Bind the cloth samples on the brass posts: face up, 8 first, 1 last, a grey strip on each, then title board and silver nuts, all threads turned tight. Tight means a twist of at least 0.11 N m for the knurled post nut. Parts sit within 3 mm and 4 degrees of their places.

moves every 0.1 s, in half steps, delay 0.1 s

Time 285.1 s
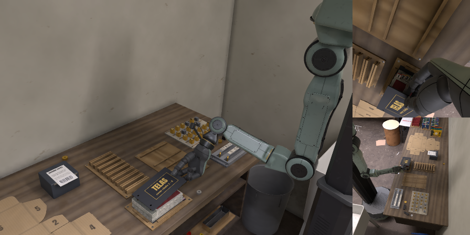C528 R504703498423516438515599507000t519547648i531563650m508565649r486552567e619675485

R500508500t504519493m499493497
R500506500
R500506500
R500504500502500498500
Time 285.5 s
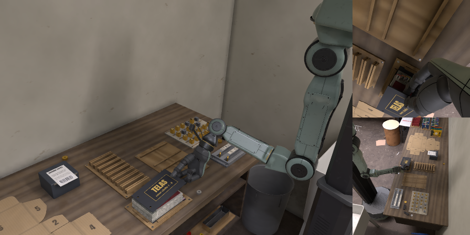C528 R503705497424516438515599507000t519547648i531563650m508565649r486552567e619675485

hold
R500498500502500498500
hold
hold
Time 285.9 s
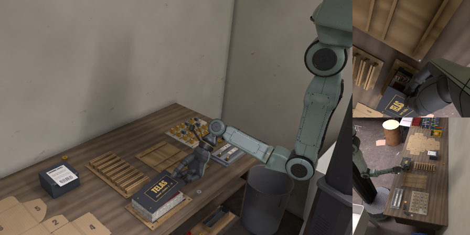C528 R504706497424518438517598508000t519547648i531563650m507565649r486552567e619675485

R500500500
Rt503515495i498493497m500494498
R500500500502500496500t501505498i499498499m500498499
R500500500507500493500t500499500i500501500m500501500
R500498500516500488500
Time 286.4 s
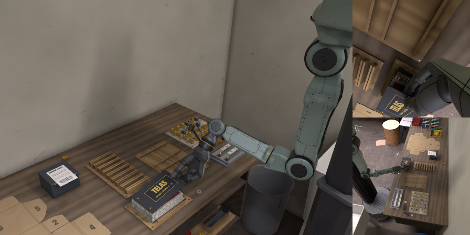C528 R503706497424520438518598509000t519547648i531564650m508565650r486552567e619675485

R500498500520500482500i500501500m500501500
R503494506523500479500t500499500m500501500
R510492513523500479500t500497500i500503500m500503500
R518490520523496481500t501493500i500509500m500507500r500498503
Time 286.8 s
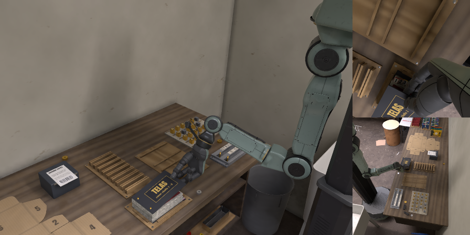C528 R504706498428537442530593522002t519545649i531565650m508567650r486552567e616675487

R521490525520492482500t501491500i500513499m500510500r500497507
R523492523520484486500t500489500i500512500m500511500r500497508
R522498519518478488500i500508500r500498508
R520500517516476488500t500496500
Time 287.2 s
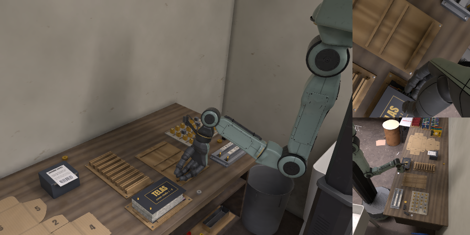C528 R509705503437555445539583539022t519536649i531577650m508577650r487549574e611675488

R518502514513476490500r500500503
R515502510509480493500r500500502
R509500507507486495500
hold
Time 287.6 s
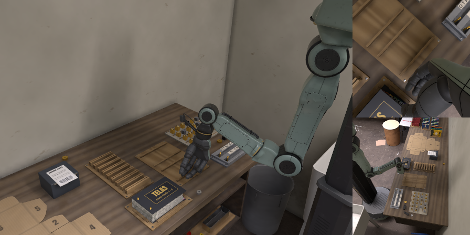C528 R513705506450564442538576552030t519532649i531581650m508581650r487548579e608674490

R502500500
hold
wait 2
Rt500495501i499506502m500496497
Rt500482503i496521503m499481483
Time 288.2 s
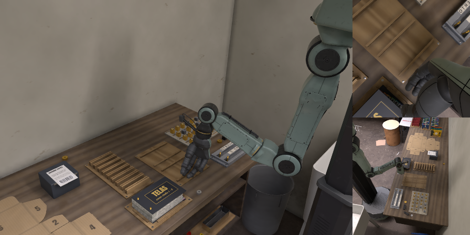C528 R515705506454566441537575555030t519532649i531581650m508581650r487548580e608674490

Rt500467501i495534501m499475464
Rt500463498i492535497m500478452
Rt500472496i493523495m501491460
Ri494511497m501497481
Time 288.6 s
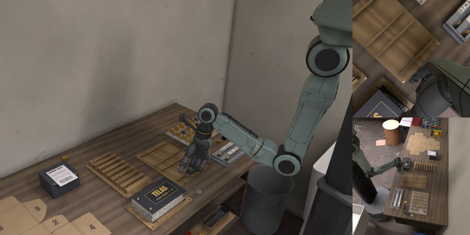C528 R515705506454566441537575555064t519501651i526615652m507554613r487548580e608674490

Rm501499493
Rm500500496
hold
Rm500501498
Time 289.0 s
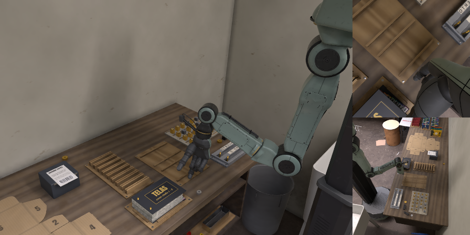C528 R515705506454566441537575555082t519487647i520624648m508552593r487548580e608674490

hold
R500500500500498500500t501506501i500491502
R502500500500490502500t501510501i500488502
R502502500502478504500t500512501i499486501
R504504498501462506500t500511500i500488500
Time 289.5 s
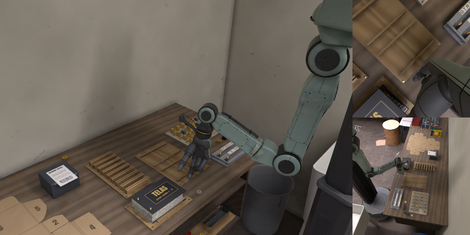C528 R515705506455566441536575556077t519490648i520620649m508553590r487548580e608674490

R506504499501450508500t500511500i500489500
R506506499501446510500t500511500i500490496
R506506499501444510500t500510497i500490490
R506504499501444512500t500510490i501490485
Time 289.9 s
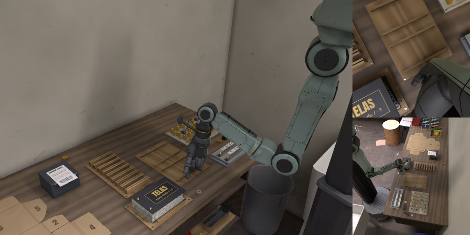C528 R517706505474565428509576565052t520507649i520602649m508553590r487548580e607674491

R504504497500444514500t501511484i502491485
R505504495500444514500t502509483i502491490
R505504495502446514500t502508489i502491496
R505504495502446514500t501508495i500497499
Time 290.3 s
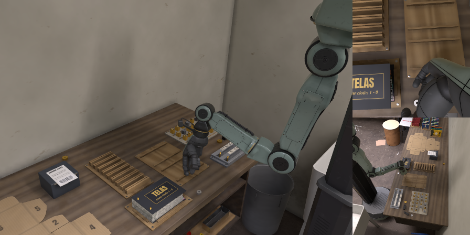C528 R519707504497564423478575562032t521520636i521590633m508553590r487548580e604674493

R505504495502446516500t500509499i500497500
R505504495500446518500t499499501i500498499m500500499
R507504493500446518500t500503500i502491497m500500497r500501497
R507502493502446518500t500500499i500498500m500499500r500501500
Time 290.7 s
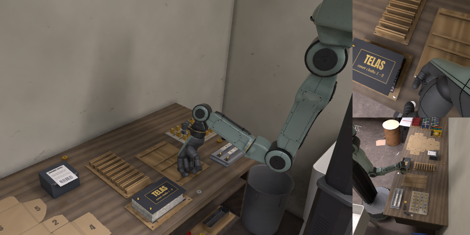C528 R521708503521566428446569547020t522529629i523584630m508553590r487548580e602673494

R505502493502446520500t501504499m500500501r500500501
R505502493502446520500t501506498i500496500m501500500r500499500
R507502493499448522500t501512496i502488495m500500496r500500496
R507504493499448522500t500499500i500501500m500500501r500500501
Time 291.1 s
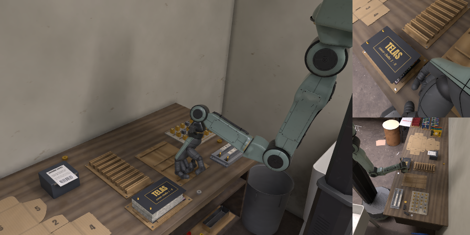C528 R523709502541572444420558516015t522532628i523580630m508552589r487548580e600673495

R507504491501448522500t500496502r500500502
R507502491501448524500
R509502491501448524500t500498501i499503501
R509502493501450524500
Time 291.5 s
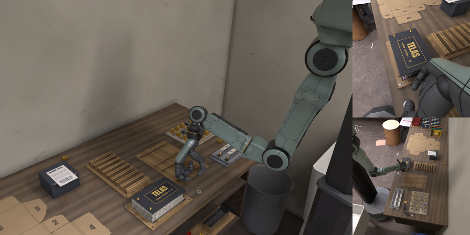C528 R525710501546580462411542482015t522532629i523580630m508552590r487548580e600673495

R509502493501450526500
R509502495501450528500
R511504495501450528500
R511506495501450528500
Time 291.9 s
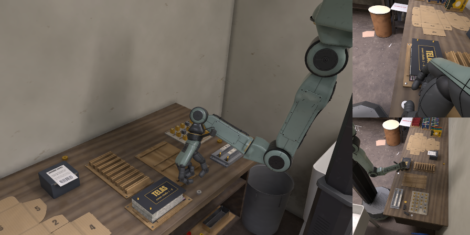C528 R526711500542588478417528452016t522532629i523581630m508552590r487548580e601673494

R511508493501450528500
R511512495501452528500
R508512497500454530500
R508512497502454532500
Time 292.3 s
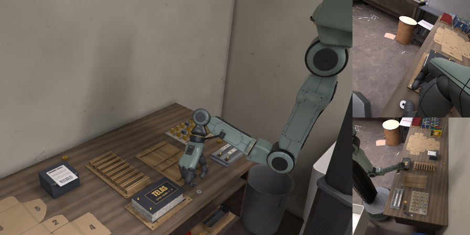C528 R528714500524597494439510421016t522532629i523581630m508552590r487548580e604674493

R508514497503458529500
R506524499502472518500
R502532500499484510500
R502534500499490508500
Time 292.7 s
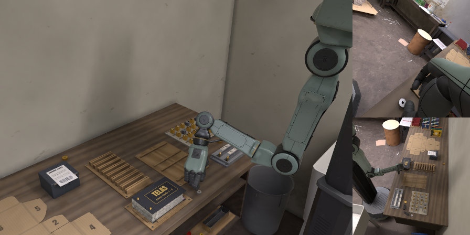C528 R529716499505600500462502407016t522532629i523581630m508552590r487548580e607674491

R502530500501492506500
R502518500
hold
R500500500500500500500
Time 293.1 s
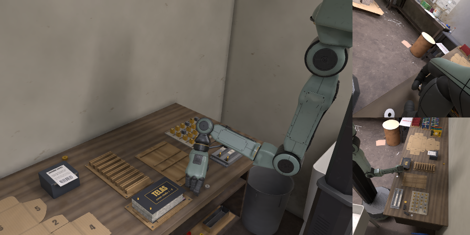C528 R529723500500600500469500405016t522532629i523581630m508552590r487548580e609674491

hold
R502500500
R509500509500504500500
R518500518500510500500
R528498532500518500500
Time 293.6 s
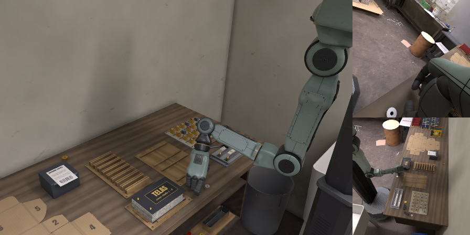C528 R530724501500600500467500405016t522532629i523581630m508552590r487548580e609674490

R536500537500520500500
R532500532500518500500
R522500521500512500500
R509500509
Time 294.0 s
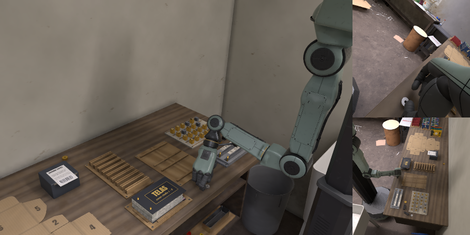C528 R537723508500600499455499411016t522532629i523581630m508552590r487548580e615675488

hold
R500500502
hold
R500502500
R500506500
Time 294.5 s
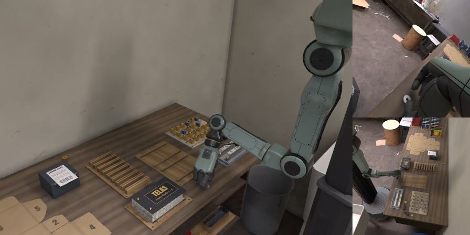C528 R538723509500600500454500411016t522532629i523581630m508552590r487548580e615675487

R500512502
R500518504
R500522504500502500500
R500518502
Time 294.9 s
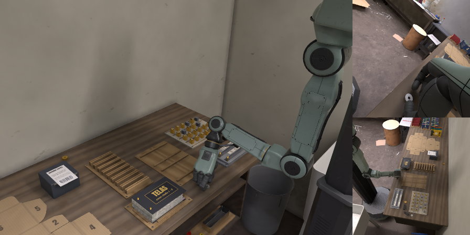C528 R538725509500600500454500411016t522532629i523581630m508552590r487548580e615675487

R502512502
hold
R500502500
hold
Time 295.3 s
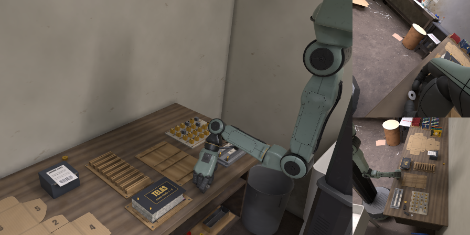C528 R538729509500600500453500412016t522532629i523581630m508552590r487548580e615675487

Ri500501501
Rt500502500i500499501
Rt500505500i500496501
hold
Ri501496501
Rt500502500i501496501
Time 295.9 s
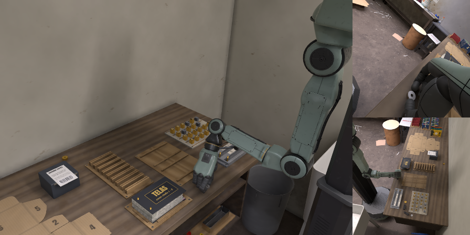C528 R538729509500600500453500412010t522536629i523577630m508552590r487548580e615675487

Ri501496501
Rt500502500i500495500
Rt500502500i500495500
Rt500500499i500499499m500500499
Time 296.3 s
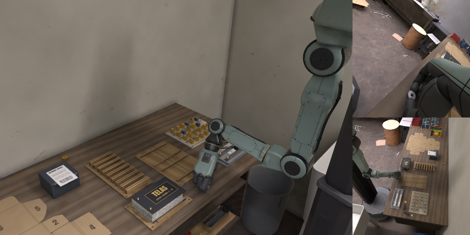C528 R538729509500600500453500412006t522538629i524573630m508552590r487548580e615675487

Rt500502498i500497499m500500497r500500497
Rt501506497i501495497m500499496r500500496
Rm500500496
Rt501507498i501494498m500500496r500500496
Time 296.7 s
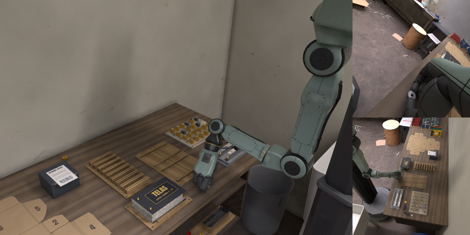C528 R538729509500600500453500412004t523538628i524572630m508552587r487548577e615675487

R500496500m500500496
R500490500m500500496r500500497
R495480495500498500500i501493497m500500496r500501497
R486472486500494500500t500507497m500500496r500501497
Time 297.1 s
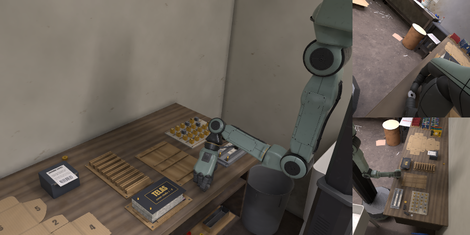C528 R538727509500600500453500412004t523539628i524572630m508552582r487548573e615675487

R465466470502488500500
R447462453502482500500m500501497r500501497
R435460442500476500500
R429460437498474500500
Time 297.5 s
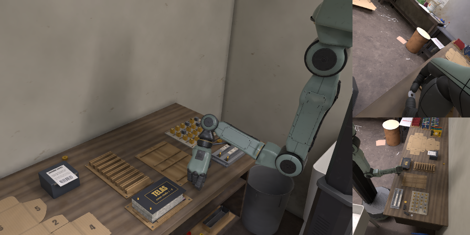C528 R529720502500600501463501407004t522539628i524572630m508553577r487550569e611675490

R427466435498472500500i501492497m500501499r500502499
R425472435500470500500
R424480432500468500500
R424488430498466500500
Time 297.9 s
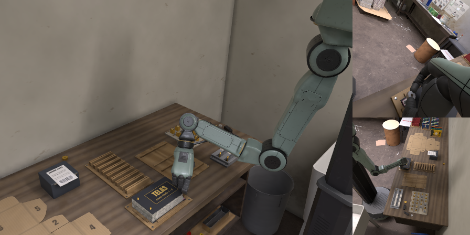C528 R512713488500600502485502401004t522539628i524571631m508554576r487552568e595672493

R426494433498464500500
R429496437498464502500
R434494444498464502500
R442494449498464502500
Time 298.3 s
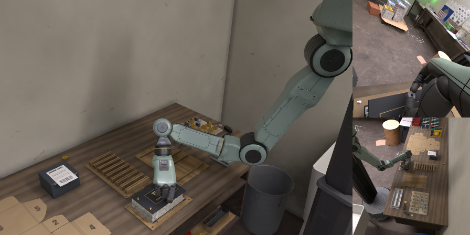C528 R496712473500600502512502401005t522539628i524571631m508554576r487552568e574665492

R449494454498464502500
R454494460498464500500
R463496469498466500500
R473498477498468502500
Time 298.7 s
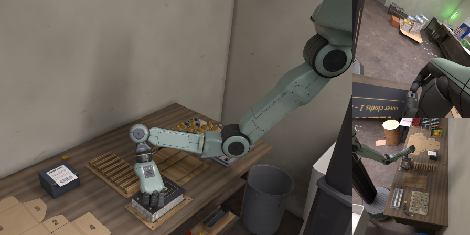C528 R485711464501600501539500408005t522539628i524571631m508554576r487552568e556655488

R484502486500476502500
R493502491500484500500
hold
hold
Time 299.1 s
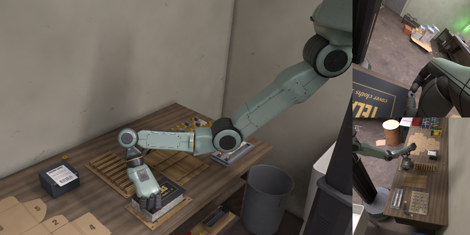C528 R482711461501600500553500415005t522539628i524571631m508554576r487552568e547647486

R500500502
R498504502
R498510500
R498510500t500506498i501492495
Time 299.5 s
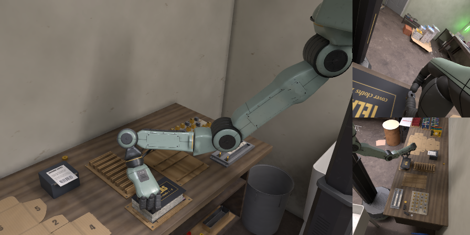C528 R482711461501600500553500415005t522539628i524571631m508554576r487552568e546647486

R500508500
R500506500
R500506500500504502500
R500504502500528502500
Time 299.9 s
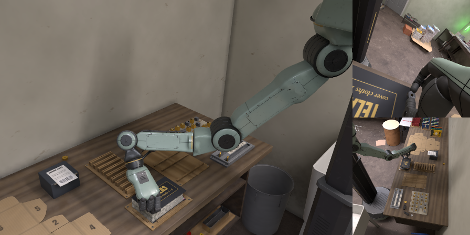C528 R481713461500600500553500415005t522539628i524571630m508554576r487552568e546646486

R500504502500556500500
R500504504500568500500
R500504504500570500500
R500504504500570500500
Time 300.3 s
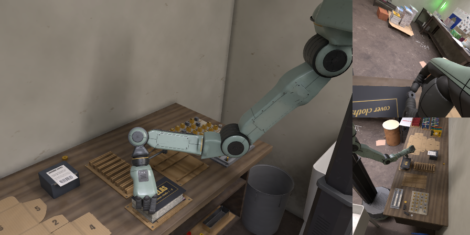C528 R481713461500600501515501401005t522539628i524571630m508554576r487552568e555654488

R500504504500570500500
R502504504500570502500
R502504504500568502500
R502504504500568502500
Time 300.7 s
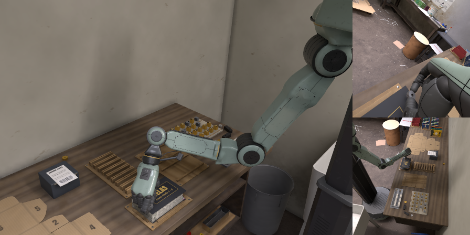C528 R481713462500600500464501407005t522539628i524571630m508554576r487552568e570664489

R502504502500570502500
R504502502500570500500
R504502502500570500500
R504500502500566502500
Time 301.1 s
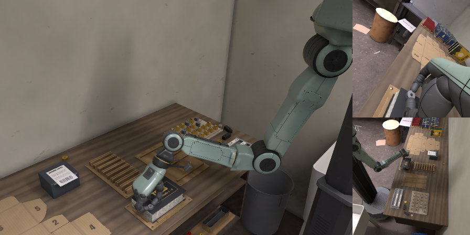C528 R481714462501600500422501437005t522539628i524571630m508554576r487552568e585670487

R504500502500564502500
R504500502500562502500
R504500502502562500500
R502500502502560500500
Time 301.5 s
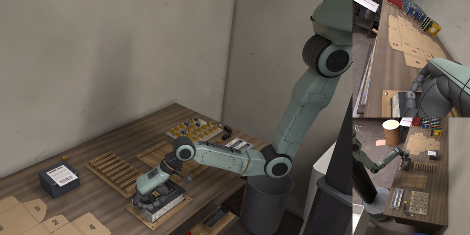C528 R482714463500600500402500480005t521539628i524571630m508554576r487552568e594672484

R504500500500560500500
R504500500500560500500
R502500500502562500500
R502500500502566500500
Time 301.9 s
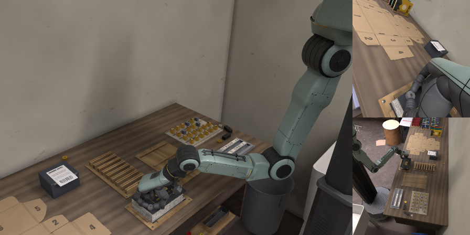C528 R483714463500600500404500526005t521538629i524571630m508554576r487552568e595672481

R502500498500568500500
R502500498500568500500
R502500498500568500500
R500500498500568498500
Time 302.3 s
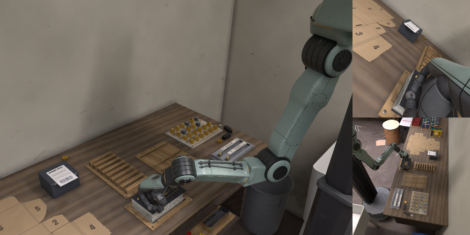C528 R483714463499600500429500570005t521538629i524571630m508554576r487552568e589670476

R500500498500568498500t502507497i501493497
R500500496500568498500
R500498496500568498500
R500498498500562498500
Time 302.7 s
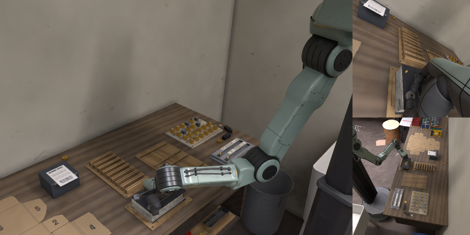C528 R484714463499600500473499596005t521538628i524571630m508554576r487552568e576665469

R498500498498536500500
R498500500498512500500
hold
hold
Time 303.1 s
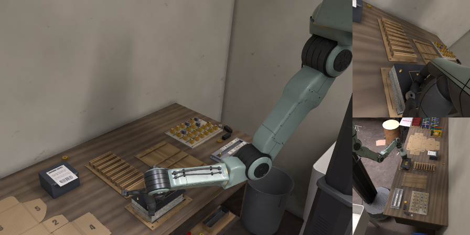C528 R483714462499600500496500600005t522538628i524571630m508554576r487552568e568660466

R500500500500498498500t501505498i501495498
R500500500500496498500t500502499i500499499
R500498500498494500500t500499500i500501500
hold
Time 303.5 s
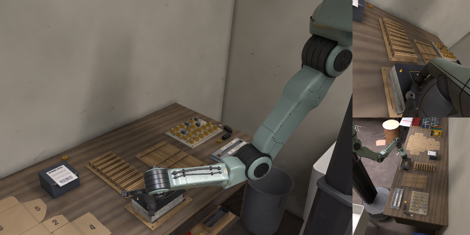C528 R483714462500600501495499600005t522538628i524571630m508554576r487552568e568660465

R502498500500496500500t500499500i500501500
R500496500500490500500t500499500
R500498502500464500500t500496500i499503499
R500500502500438500500t500494500i499507499m500499504r500498504
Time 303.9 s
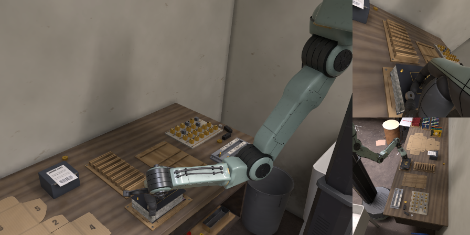C528 R483713462500600500486500599008t522536629i524573630m508554576r487552568e570661466

R502500502500426500500t500497500i499507500m500498508r500497507
R500498504500424502500m500498509r500497508
R498500502500424502500t501501500m500500507r500499506
R498502500500424500500m500501505r500500505
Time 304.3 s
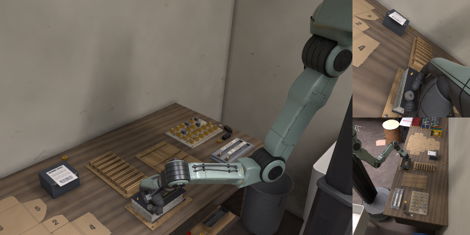C528 R483713463501600500436500577015t521532629i523580630m508552585r487549575e583668473

R498500502498428500500m500501504r500500503
R498500502498430502500
R498500500498432502500
R498500500498436502500r500500501
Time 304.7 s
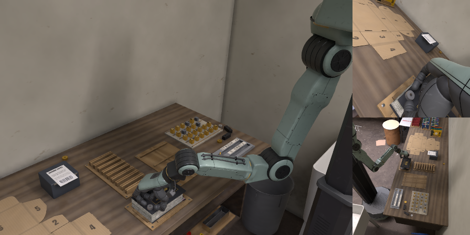C528 R483713463501600501405501532015t522532629i523580630m508553589r487549579e593672479

R496500500498440502500
R498502500500440500500
R498500500500440500500
R498498500498440500500
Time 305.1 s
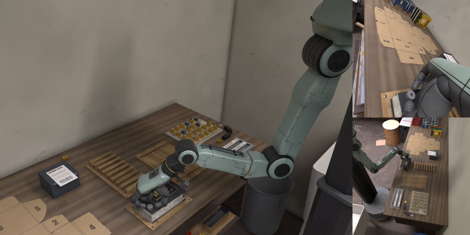C528 R482713463501600501401501486015t522532629i523580630m508553589r487549580e595672483

R498500498498440500500
R498500498498438500500
R498500498498434500500
R498500500498432500500
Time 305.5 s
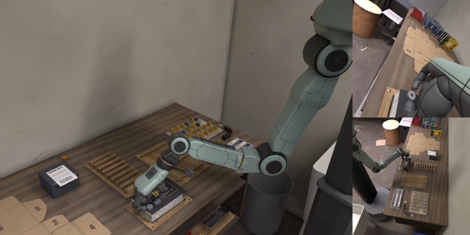C528 R482713462500600500418500443015t522532629i523580630m508553589r487549580e590671485

R498500500500428500500
R498500498500426498500
R500500498500424498500
R500498498500424498500
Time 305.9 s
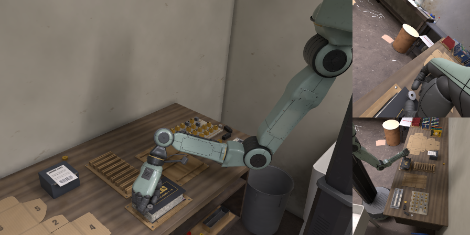C528 R482713462499600500454500411015t522532629i523580630m508553589r487549580e576667488

R500498496500424498500
R500498496500424498500
R502500498500424498500
R502500498500428498500
